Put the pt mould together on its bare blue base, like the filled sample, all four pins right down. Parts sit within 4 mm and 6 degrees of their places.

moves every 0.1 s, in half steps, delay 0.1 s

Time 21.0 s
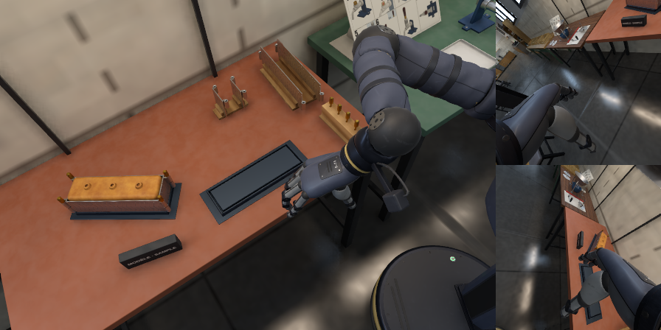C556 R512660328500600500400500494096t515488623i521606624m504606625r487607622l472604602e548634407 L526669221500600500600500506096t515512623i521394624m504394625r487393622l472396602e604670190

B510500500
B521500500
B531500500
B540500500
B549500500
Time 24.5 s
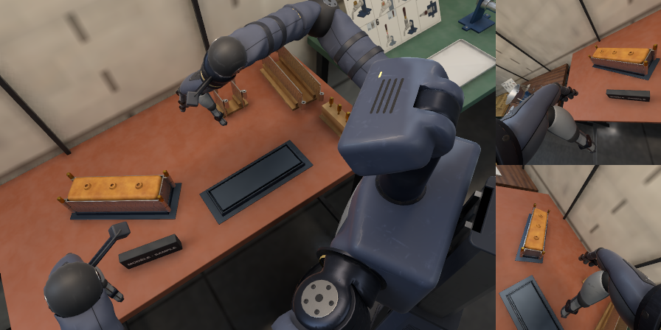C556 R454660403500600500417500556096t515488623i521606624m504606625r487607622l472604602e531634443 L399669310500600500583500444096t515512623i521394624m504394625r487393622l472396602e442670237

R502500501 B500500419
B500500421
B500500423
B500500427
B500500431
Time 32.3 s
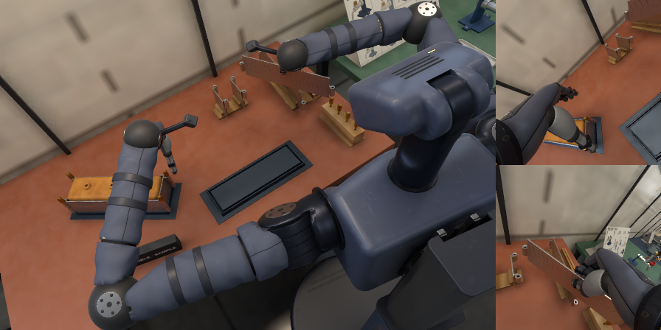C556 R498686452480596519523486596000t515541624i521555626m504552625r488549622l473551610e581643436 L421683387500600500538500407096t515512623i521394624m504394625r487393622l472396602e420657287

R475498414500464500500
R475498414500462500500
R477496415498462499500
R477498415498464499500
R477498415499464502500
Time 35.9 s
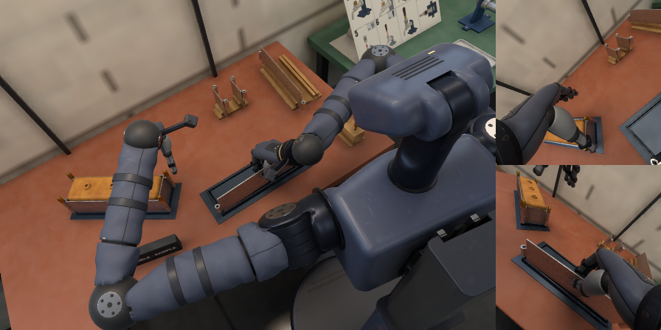C556 R478714385479598496431488572000t515541624i520555626m504553625r487549622l473551610e560668430 L421683386500600500538500407096t515512623i521394624m504394625r487393622l472396602e419657287

R499506495499500502500
R498508496498500503500
R499508497497500505500
R501506498497500505500
R501506498497500505500e507522500
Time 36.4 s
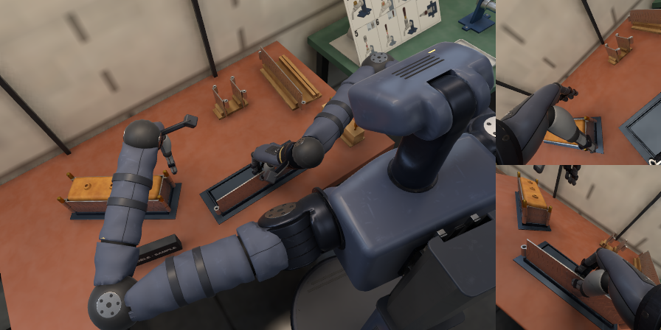C556 R478716384476597494432487572000t515541624i520555626m504553625r488549622l473551610e561672430 L421684386500600500538500407096t515512623i521394624m504394625r487393622l472396602e420656287

R503508499497500505500e512532500
R503510502e513530501
R502510501498500503500e512526500
Re507518500
R503502499t500514495i500489495m500496498r500499500
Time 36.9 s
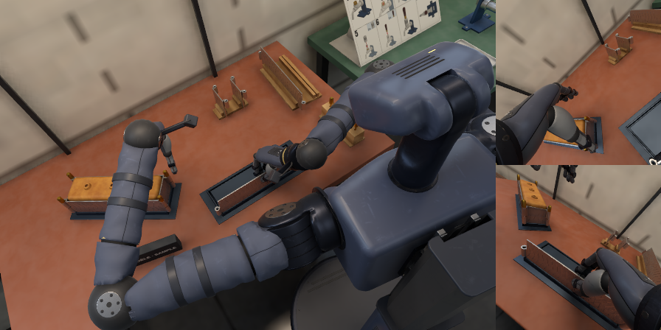C556 R479718384472596492432486572000t515541624i520555626m504553625r488549621l473551610e564679430 L421683386500600500538500407096t515512623i521394624m504394625r487393622l472396602e420656287

hold
R500502500
hold
hold
R500502500t500511496i499492497m500497499
Rt500504499i500497499m500499500
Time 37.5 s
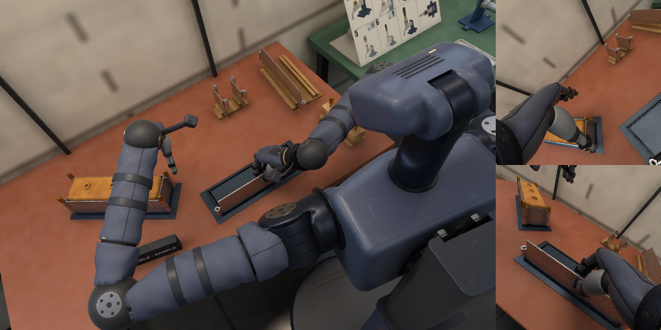C556 R479718384472596492432486572000t515540624i521556625m504553625r487549622l473551610e564679430 L421683386500600500538500407096t515512623i521394624m504394625r487393622l472396602e420656287

Rt500499500i500501500m500501500r500501500l500501500
Rt500498500i500502500m500502500r500502500l500503500
Rt500497500i500503500m500504500r500504500l500504500
Rt500496500i500504500m500505500r500505500l500505500
Rt500491500i500509500m500510500r500510500l500511500
Ri500506500r501508499
Rt500494500r500509500
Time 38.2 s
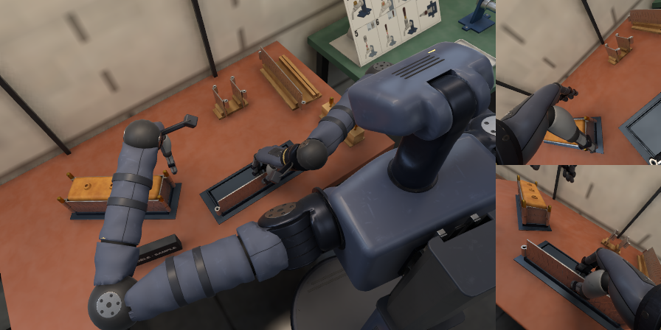C556 R479719384472596492432486572013t515533624i521563625m504561625r487557622l473560610e564680430 L421683386500600500538500407096t515512623i521394624m504394625r487393622l472396602e420656287

Rr500506500l500506500
hold
Rr500502500
R500498500
hold
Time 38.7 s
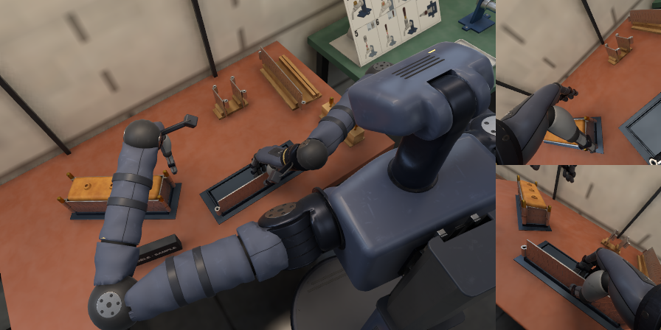C556 R479719384472596492432486572020t515529624i521565625m504564625r488565622l473567610e564680430 L421683386500600500538500407096t515512623i521394624m504394625r487393622l472396602e420656287

R500496500
R500482500
R501464498
R500438500
R503420507500502500500e493420507
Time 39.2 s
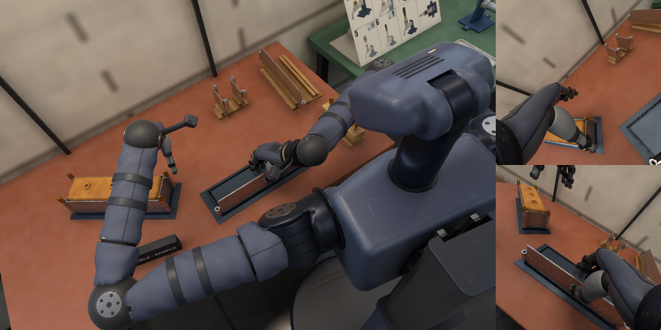C556 R478711384472596492432486573020t515529624i521565625m504564625r488565622l473568610e563675431 L421683386500600500538500407096t515512623i521394624m504394625r487393622l472396602e420656287

R506428532501514498500e505396515
R511448558501528498500e516422512
R514472574500534500500
R515488579500536500500
R515496579500536500500
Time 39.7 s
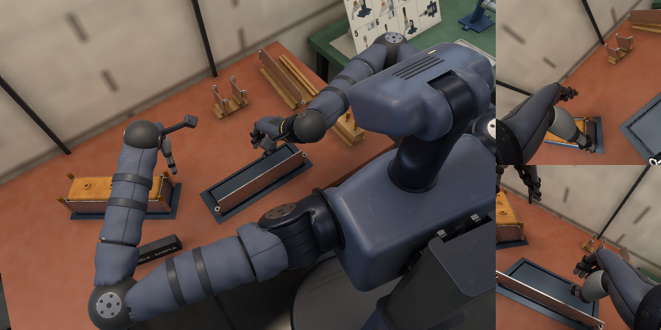C556 R481699400471596499452487587020t515529624i521565625m504564625r488565622l473568610e567659434 L421683386500600500538500407096t515512623i521394624m504394625r487393622l472396602e420657287

R514498577500536500500
R514500577501536498500
R513500578501536498500e511486505
R513500578503536499500e511472502 Le498502499
R514500577503536499500e504480500
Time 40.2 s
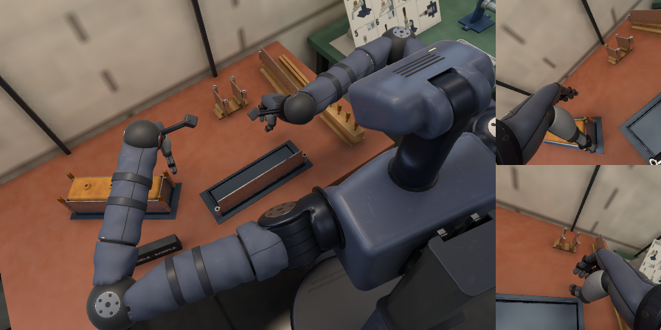C556 R485699422473596509484486598020t515529624i521565625m504564625r488565622l473568610e571655435 L421683386500600500538500407096t515512623i521394624m504394625r487393622l472396602e420655286

R514500577500536500500e504494500 Le498510503
R513500578500536500500
R514502577500536500500
R513498576500536500500e498474496
R513498576501536498500
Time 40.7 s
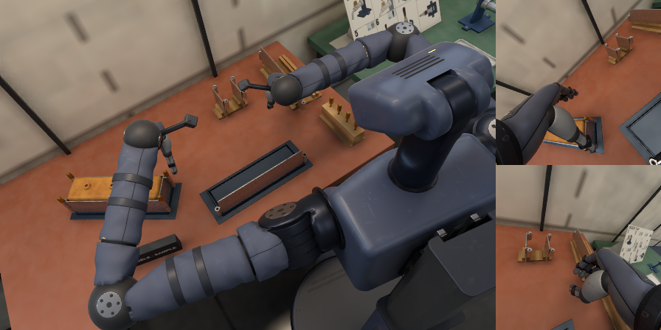C556 R489699446479596518521487597020t515529624i521565625m504564625r488565622l473568610e571653435 L421683386500600500538500407096t515512623i521394624m504394625r487393622l472396602e420657287

R513498578501536498500
R513500578500536500500
R513500578500536500500
R514500577501536498500
R513500576501536498500
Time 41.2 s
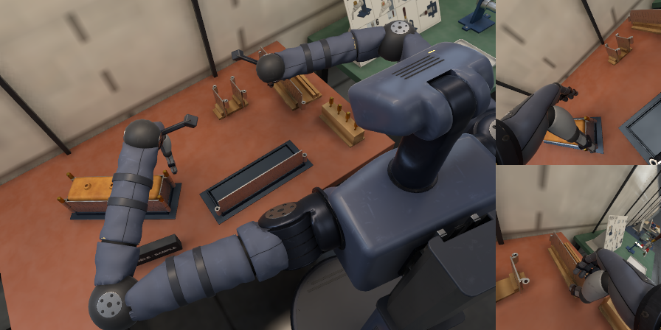C556 R492699465486596523549487586020t515529624i521565625m504564625r488565622l473568610e567652433 L421683386500600500538500407096t515512623i521394624m504394625r487393622l472396602e419657287

R510500576502536501500e467516485
R511504577502536501500e458524481
R513516576501534498500
R511524567501530498500
R506528544502520501500
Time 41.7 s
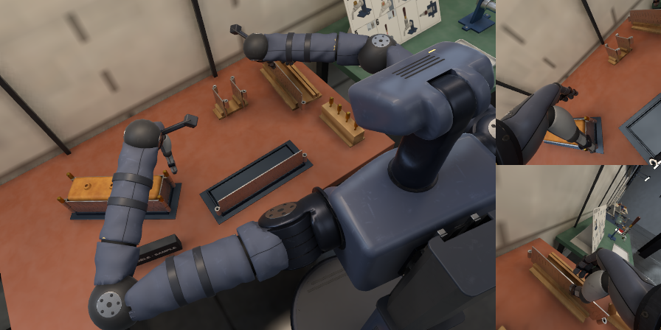C556 R496702486495596526574486565020t515529624i521565625m504564625r488565622l473568610e554658426 L421683387500600500538500407096t515512623i521394624m504394625r487393622l472396602e420657287

R504528521502510501500
R502518508
R501506503
hold
hold
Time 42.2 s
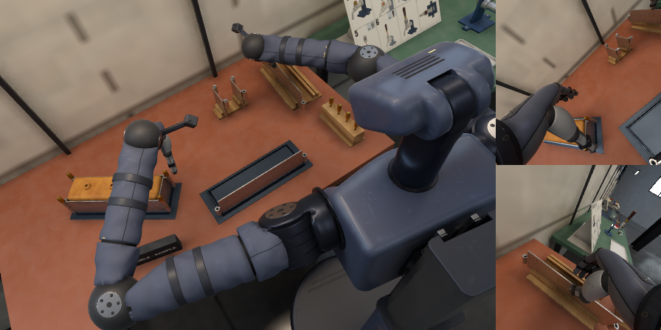C556 R496706489496596527577486562020t515529624i521565625m504564625r488565622l473568610e551660424 L421683386500600500538500407096t515512623i521394624m504394625r487393622l472396602e420657287

hold
R500512500
R502526501t500504500i500496500m500496500r500496500l500495500
R502536501t500505500i500495500m500495500r500495500
R500540500i500495500r500495500l500494500
R498536499t500504500i500495500m500495500r500495500l500494500
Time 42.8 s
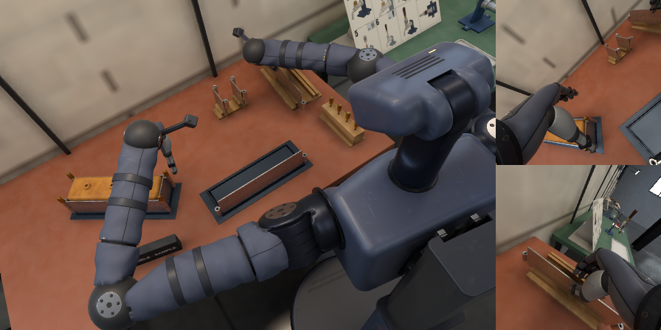C556 R496712489496596527577486562013t515533624i521561625m504561625r488561622l473563610e550664424 L421683386500600500538500407096t515512623i521394624m504394625r487393622l472396602e420657287

R501528498t500504500i500495500m500495500r500495500l500494500
R501514498t500504500i500495500m500495500r500495500l500494499
Rt500504500i500494500m500495500r500495500l500494499
R500500500t500504500i500500499m500495500r500495500
Rt500504500i500500499m500496500r500496500l500498500
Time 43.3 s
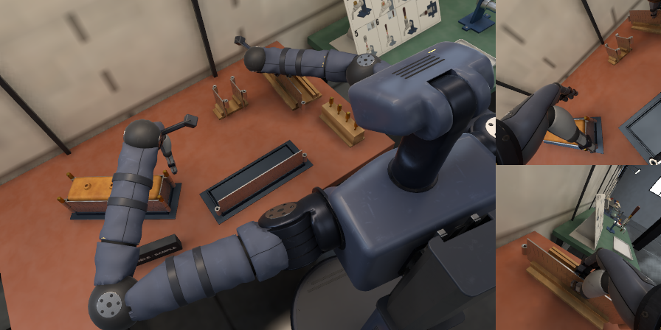C556 R496716489496596527577486562001t515538624i521556626m504553625r488553622l472554609e550666424 L421683386500600500538500407096t515512623i521394624m504394625r487393622l472396602e420657287

Rt500501500i500496499m500500499r500495500l500497500
Rt500507497i499491498m500499498r500495500l500496500
Rt501513495i499488497m500497498
Rt502516493i499487495m500495498
R498496499r501497498
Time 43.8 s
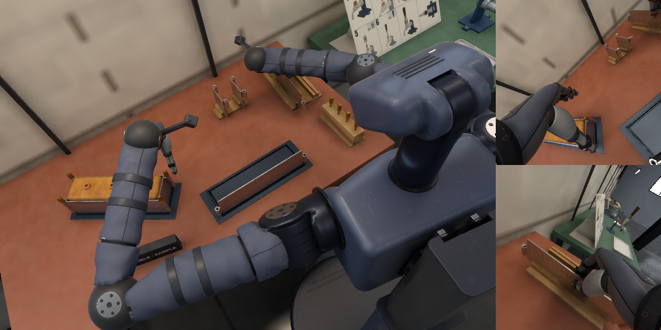C556 R496717489496596527577486562000t515540624i521554626m504552625r487548622l472549609e550666424 L421683386500600500538500407096t515512623i521394624m504394625r487393622l472396602e420657287

R498482499t501516494r501497498
R500460500i499488496
R502430501i499489496r500499499
R502406497
R500396493500498500500
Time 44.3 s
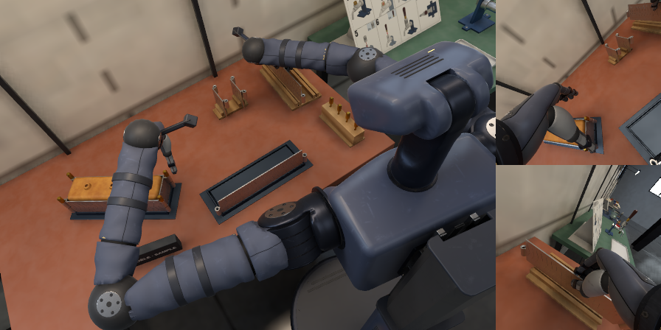C556 R496703489496596527577486562000t515539624i522553626m504551624r487548621l472549609e551659424 L421683387500600500538500407096t515512623i521394624m504394625r487393622l472396602e420657287

R497400486500494500500
R489426465500482500500
R483452443500470500500
R481474435500464500500
R482488433500462500500e542494523
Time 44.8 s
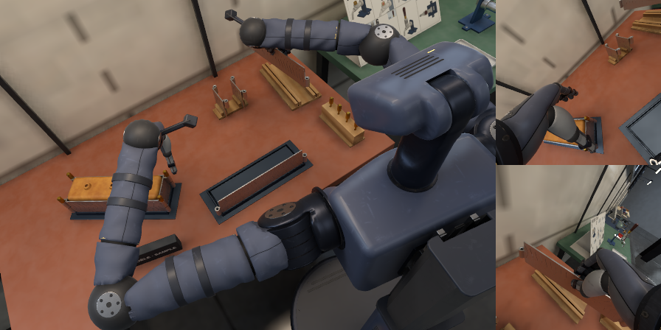C556 R492686478491596526563486576000t515539624i522553626m504551624r487548621l472549609e560647429 L421683386500600500538500407096t515512623i521394624m504394625r487393622l472396602e420657287

R480498434500462500500
R480500434500464500500
R480498434500464500500
R480498434498464499500
R478498435497464501500
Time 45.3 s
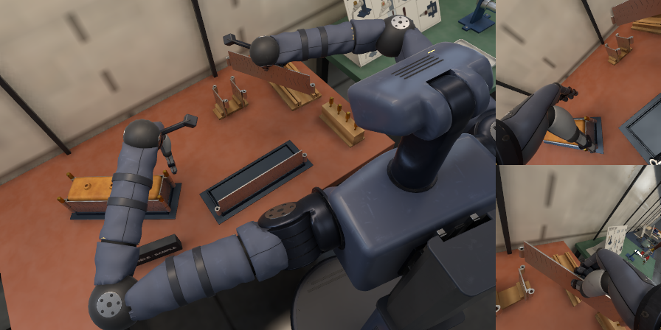C556 R486686459483596521533485593000t515539624i522553626m504551624r487548621l472549609e567647432 L421683386500600500538500407096t515512623i521394624m504394625r487393622l472396602e419657287

R478498435499464502500t501517493m501498499
R480498434500464500500
R480498434500464500500
R480496436498464499500
R480496436498462499500
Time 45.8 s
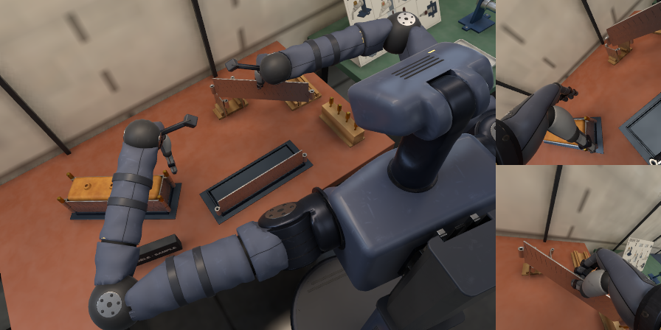C556 R480686441477596514499486599000t515540624i522553626m504552625r487549621l472549609e569646433 L421683386500600500538500407096t515512623i521394624m504394625r487393622l472396602e419657287

R478498435499462502500
R478500435499464502500
R478498435500464500500
R480498434500464500500
R480498434500464500500e496508500
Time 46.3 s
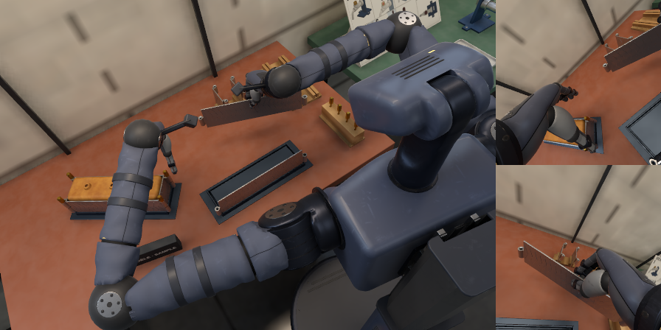C556 R474686423473596505465485593000t515540624i522553626m504552625r487549621l472549609e569646433 L421683386500600500538500407096t515512623i521394624m504394625r487393622l472396602e419657287

R478500435498464499500e491514499
R477504437498464499500e489512498
R477512437499464502500
R482538442499468502500
R485562451500474500500
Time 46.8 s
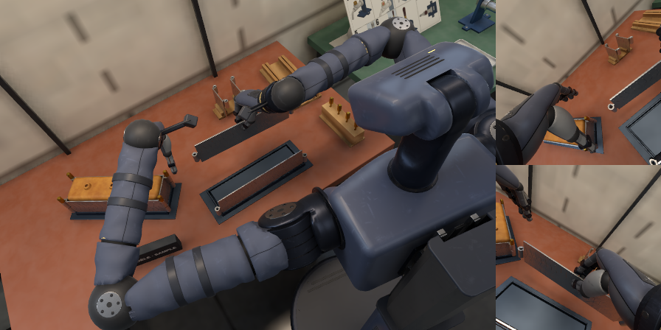C556 R468690406473596495437486576000t515540624i522553626m504552625r487549622l472549609e566650433 L421683386500600500538500407096t515512623i521394624m504394625r487393622l472396602e419657287

R492580471500484500500
R498584492
R502568501
R502544501
R503520499
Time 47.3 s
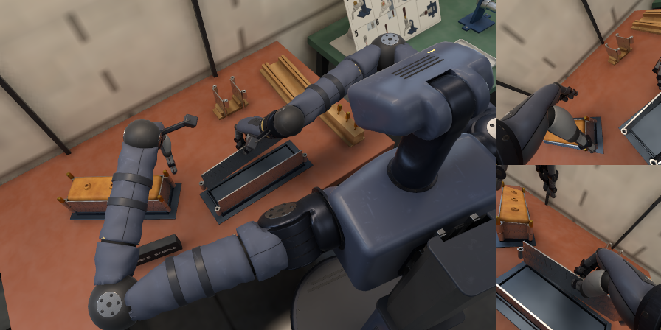C556 R467709402474596493432486572000t515540624i522553626m504552625r487549622l472549609e564661433 L421684387500600500538500407096t515512623i521394624m504394625r487393622l472396602e420657287

hold
hold
R500496500
hold
hold
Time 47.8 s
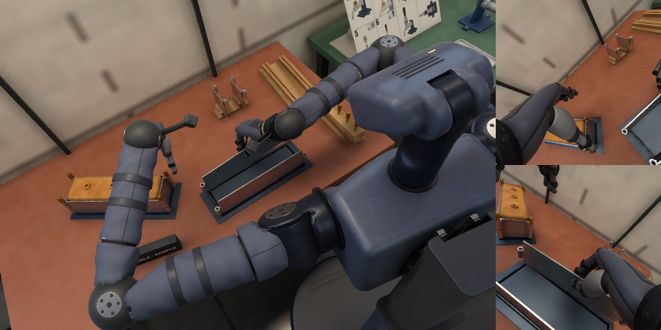C556 R467710402474596494432486572000t515540624i522553626m504552625r487549622l472549609e564661433 L421683386500600500538500407096t515512623i521394624m504394625r487393622l472396602e420657287

hold
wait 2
R503500499501500498500
R503500499502504497500
R503500499503506495500e490506494
R503502499503504495500
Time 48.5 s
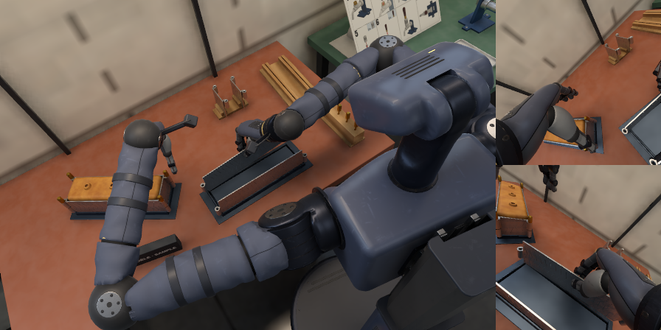C556 R468710402476597496433487573000t515540624i522553626m504552625r487549622l472549609e563661432 L421683386500600500538500407096t515512623i521394624m504394625r487393622l472396602e420657287

R502502497503504495500e488518493
R504502498503504495500e490518494 Le500500500
R503506499502502497500e493512496
R500508504
R496506507
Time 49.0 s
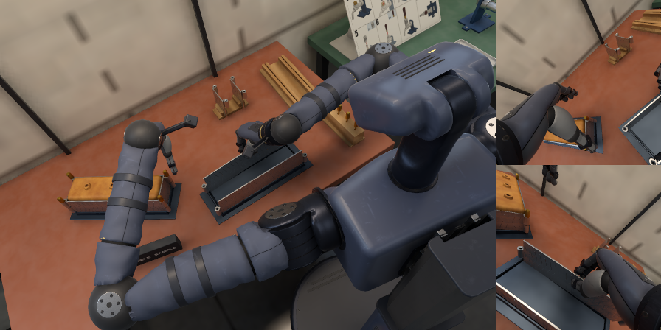C556 R468712402479598498434488575000t516540624i522553626m504552625r487549622l472549609e561665431 L421684386500600500538500407096t515512623i521394624m504394625r487393622l472396602e420657287

R496506507
R499506502
R501508494499500502500
R500508493498500503500
R498508496498500503500m500498499r501497498
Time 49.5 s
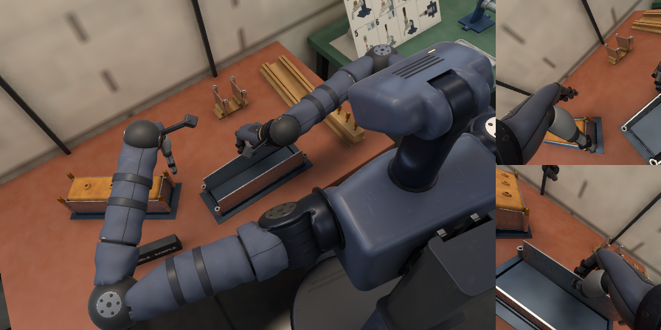C556 R467715402478598497435487575000t516540624i522554626m504552625r487549622l472549609e561667431 L421683386500600500538500407096t515512623i521394624m504394625r487393622l472396602e420657287

R498506499497500505500
R500506500497500505500
R503508499497500505500
R503508499497500505500
R504508500i498489495r500498499
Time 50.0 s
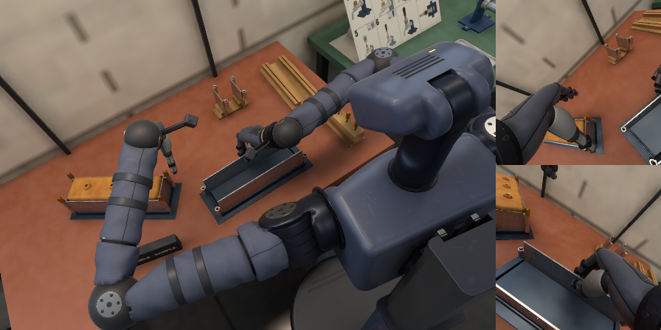C556 R467717402474596495435487575000t515540624i522553626m504552625r488549621l472549609e563670432 L421683387500600500538500407096t515512623i521394624m504394625r487393622l472396602e420657287

R504508500499500502500e503496502
R502506501e502492501
Re500494500 Le500500500
hold
hold
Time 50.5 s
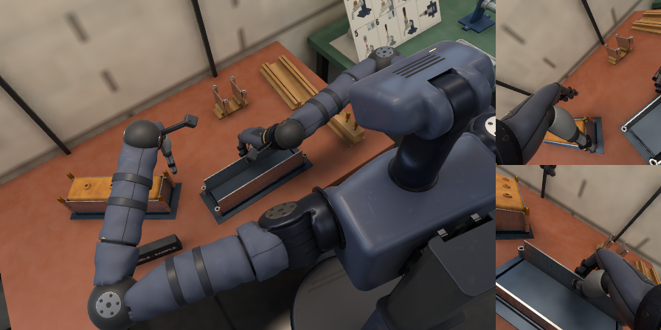C556 R467719402473596494435486575000t515540624i520554626m504552625r487549621l472549609e564669432 L421683386500600500538500407096t515512623i521394624m504394625r487393622l472396602e420657287

hold
hold
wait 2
Li501500500r500508501l500501501
Li502500500m501500500r500538496l502520507
Lm502500500r502563471l505552499
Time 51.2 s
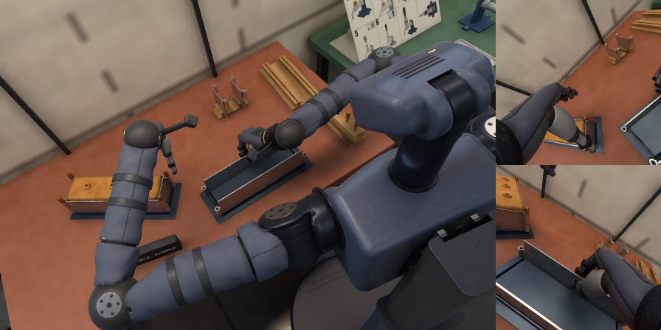C556 R467719402473596494435486575000t515540624i520554626m504552625r487549621l472549609e564669432 L421683386500600500538500407096t515512623i522394624m504394625r488398622l472397603e420657287

Li502500500r502555450l507563472
Lr502529451l505543453
Lr501506474l502516460
Ll500500483
Lr501500498l501500497
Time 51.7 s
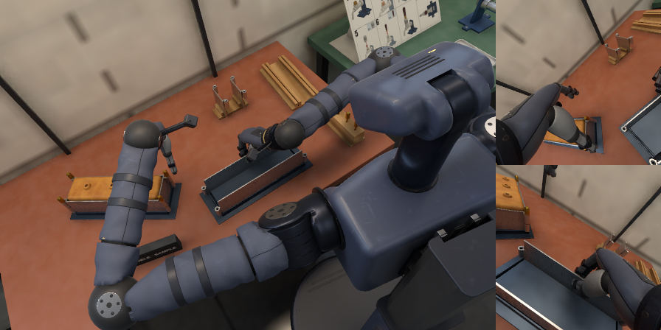C556 R467719402473596494435486575000t515540624i520554626m504552625r487549621l472549609e564669432 L421683386500600500538500407096t515512623i524395624m506394625r490460570l478462564e420657287

R500502500t500508497i500494498m500499499r500499500 Lr500500498l501500498
Rt500499500i500499500m500499500r500499500
Rt500499500i500502500m500502500r500502500l500502500 Lr500500498
Rt500498500i500503500m500503500r500503500l500503500 Ll500500498
Rt500497500i500504500m500505500r500505500l499505500
Rt500492500i500509499m500509500r500508499l499513501 Lr500499499
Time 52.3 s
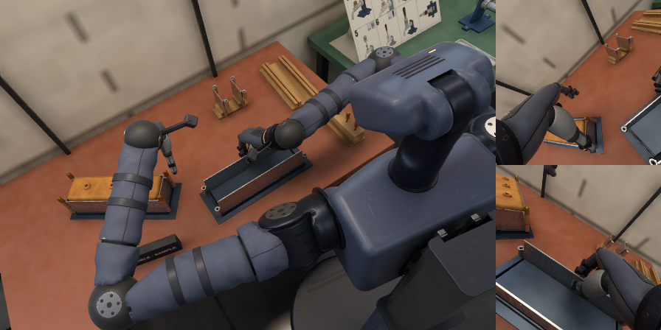C556 R467719402473596494435487575003t515538624i520556626m504554625r487551621l472551609e564669432 L421683386500600500538500407096t515512623i524395624m506394625r490460567l479462560e420657287

Rt500491500m500510500r500513500l501511500 Ll500499500
Rt500494500r500510500l501511500
Ri501503500r500507501l501507500
hold
L501500505500496500500t500492501i500511501m500508500
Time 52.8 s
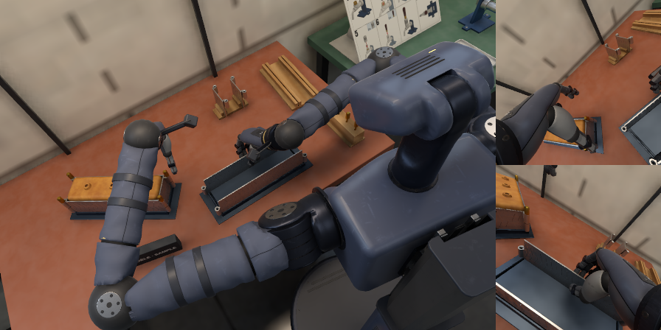C556 R467719402473596494435487575020t515529624i521565625m504565625r487564621l473566609e564669432 L421683386500600500538500407096t515512623i524395624m506394625r490459566l479461560e420657287

R500498500 L505502515500490500500t500488501i500515501m500512500
L508506529501482498500t500488501i500514500m500512500e484550549
L512510542504474498500t500488500i500511500m500512500e483572578
R502490501 L514510551505468496500t500487500i500512500m500512500
R502474501 L516510554505464496500t500487500i500513500m500512500
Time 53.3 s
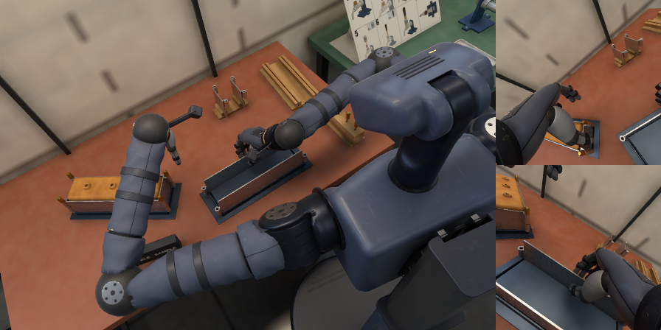C556 R467719402473596494435486575021t515529624i521565625m504565625r487565622l473567609e564669432 L423685394502600502552501415071t515497624i524413625m506409625r490459566l479461560e416671302

R502452501 L518510555504464498500t500488500i500512500m500512500
R500426500 L520510556504464498500t500489500i500512500m500512500
R506408501 L520510556505464499500t500490500i500512500m500512500
R516402505500502500500 L520510556504464500500t500491500i500505500m500512500
R532408513 L520512556504464500500t500491500i500505500m500505500e513502578
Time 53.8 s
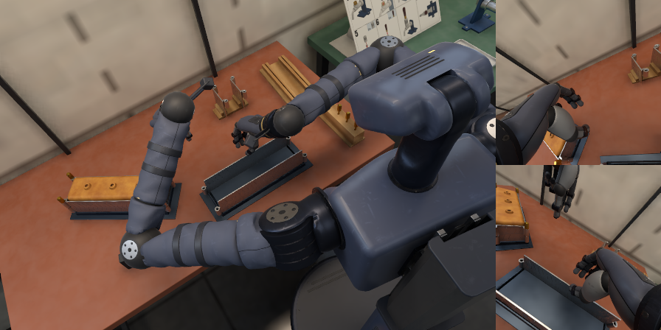C556 R468700403473596494436486575021t515529624i521565625m504565625r487565622l473567609e565657433 L427688409503600508578502438034t515479624i524432626m506428625r490459566l479461560e418682329

R553420521499502497500 L518512558505464499500t500497500i500502500m500505500e511482567
R573440530500506496500 L520510556507464500500t500496500e513476567
R586464536501506494500 L520510556507464500500t500498499i500502499m500503499l500500499e516476566
R593482540501506494500 L518510555504464500500t501491498i499505499m500505498r500500498l500500498e519472565
R594494541501506494500 L518510555504464500500t500498500i500501500m500501500r500501500l501500500e522468565
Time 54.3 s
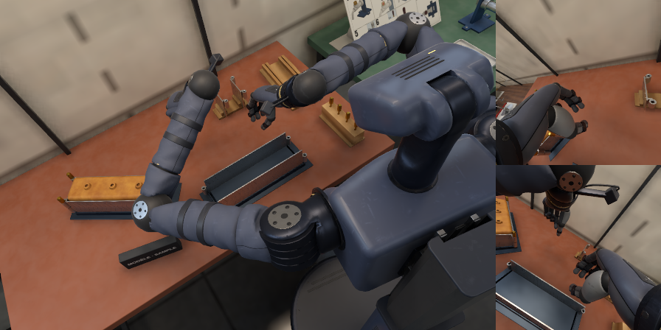C556 R486684410476597496439488578021t515529624i521565625m504565625r487565622l473567609e583648438 L432691425500599514595504468022t515472624i524436625m506435625r490459566l478461560e421676347

R595500539500506493500 L520512556506464501500t500494499i500502500m500503500r500500499l501500499e526468565
R595500539500508493500 L518512558506464501500t499503501i500497501m500498501r500500501l500500501e532472566
R594500541501508494500 L518510555506464501500e536470564
R595500539500506493500 L518510555506464501500e540462564
R595500539500506493500 L520510556506464501500e546464563
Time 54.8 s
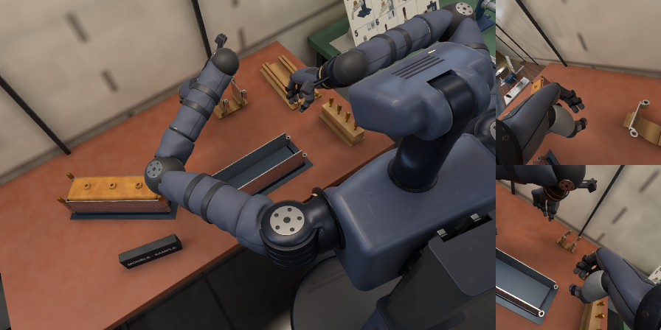C556 R512684422481598498443490582021t515529624i521565625m504565625r487565622l473567609e610649440 L436694441494598517600506502019t515470624i523436626m506436625r490460566l478461560e430667365

R595500539500506493500 L520510556507464504500e554466566
R595500539500506493500 L520512556507464504500e561472565
R594500541501506494500 L520514556505464503500
R593500540501508494500 L518518555505466503500
R594500538499508495500 L517528553505466503500
